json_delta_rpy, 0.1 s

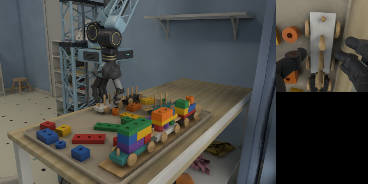R 445 -342 62, -1 0 -100, -100 5 1, 56, tips 0 -43 176, 30 53 178, 0 37 179, -30 53 178. Base. Camera 1096 -1063 357, -54 80 -26, 82 57 2

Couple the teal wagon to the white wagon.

{"arm": {"position": {"x": 3.5, "y": 2.3, "z": 17.5}, "rotation": {"roll": 0.0, "pitch": 0.0, "yaw": 4.6}, "grip": 0.49, "middle": {"middle_x": 0.0, "middle_y": 1.5, "middle_z": 0.0}}}
